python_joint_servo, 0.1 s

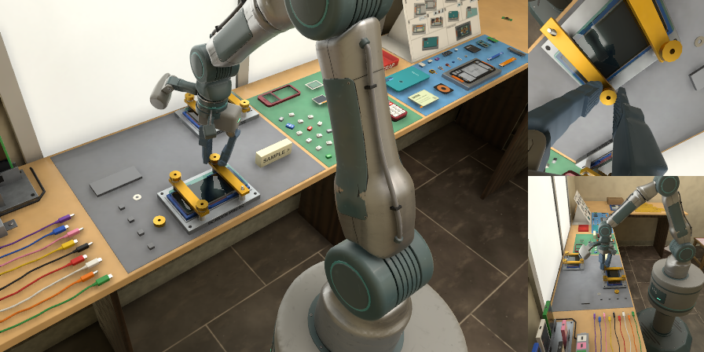R joints 26 21 115 3 42 50, 471 -203 58, 5 1 -100, 98 21 5, 23. Torso joints 38. Base. Camera 22 474 760, 30 -67 -68, -88 -47 6
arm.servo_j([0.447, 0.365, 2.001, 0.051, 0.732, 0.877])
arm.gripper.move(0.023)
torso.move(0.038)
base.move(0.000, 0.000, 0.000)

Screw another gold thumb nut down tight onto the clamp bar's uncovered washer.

arm.servo_j([0.439, 0.365, 2.002, 0.004, 0.714, 1.434])
arm.gripper.move(0.015)
